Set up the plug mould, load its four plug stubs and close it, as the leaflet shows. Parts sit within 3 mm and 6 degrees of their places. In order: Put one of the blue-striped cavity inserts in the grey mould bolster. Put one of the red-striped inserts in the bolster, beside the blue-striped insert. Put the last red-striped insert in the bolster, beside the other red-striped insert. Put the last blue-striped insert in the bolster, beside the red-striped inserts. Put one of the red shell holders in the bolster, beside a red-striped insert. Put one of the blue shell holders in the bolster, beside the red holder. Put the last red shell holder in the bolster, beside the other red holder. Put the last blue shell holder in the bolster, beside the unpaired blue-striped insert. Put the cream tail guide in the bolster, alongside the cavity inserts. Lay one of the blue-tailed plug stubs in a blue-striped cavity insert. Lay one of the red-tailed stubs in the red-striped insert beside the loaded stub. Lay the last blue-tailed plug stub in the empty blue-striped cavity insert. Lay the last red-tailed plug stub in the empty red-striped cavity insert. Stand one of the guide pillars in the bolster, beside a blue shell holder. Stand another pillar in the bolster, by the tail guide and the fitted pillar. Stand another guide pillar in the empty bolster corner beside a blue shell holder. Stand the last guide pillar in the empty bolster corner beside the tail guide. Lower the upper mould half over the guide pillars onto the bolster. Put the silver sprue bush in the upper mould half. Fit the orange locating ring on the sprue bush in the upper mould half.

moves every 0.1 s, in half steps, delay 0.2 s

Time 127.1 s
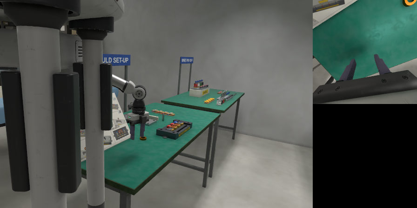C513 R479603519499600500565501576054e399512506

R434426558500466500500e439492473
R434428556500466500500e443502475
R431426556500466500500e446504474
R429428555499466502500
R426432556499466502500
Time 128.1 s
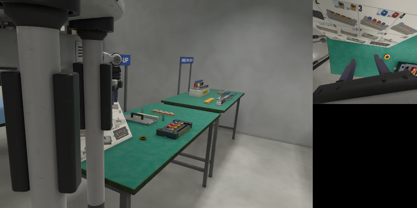C513 R442566547500600499510501599054e373507492

R405458548500466500500
R400470545499466502500
R396484540499466502500
R393500533502466501500
R396524526502466501500
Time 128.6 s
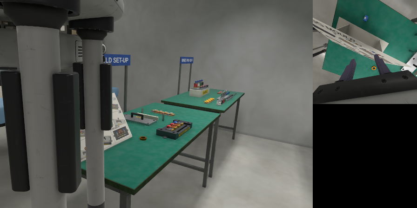C513 R418555559500600499479501598054e368503486

R399546516500466500500
R410566509500466500500
R420580501502466501500
R437592497502466501500
R450600493500466500500
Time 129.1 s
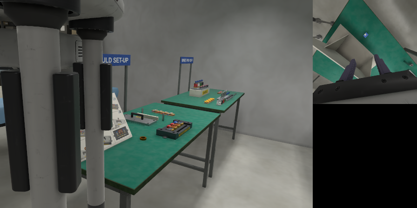C513 R392566564500600499450501587054e360507481

R465608493500466500500
R474612493500466500500
R483612494502466501500
R489610495502466501500
R494602499500470500500
